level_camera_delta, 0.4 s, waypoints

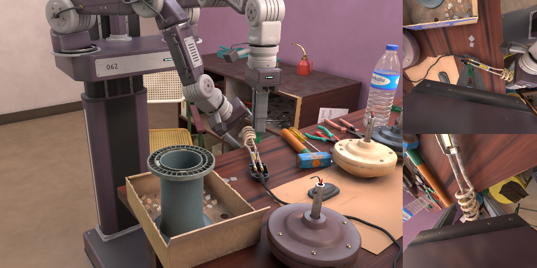R 154 448 991, 61 71 36, -76 66 0, 78. L 142 323 789, 2 100 -4, -14 4 99, 12. Camera 1313, 0 40 92, 100 -1 0

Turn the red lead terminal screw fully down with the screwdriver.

R500500500500500500462 L500500500500500500488
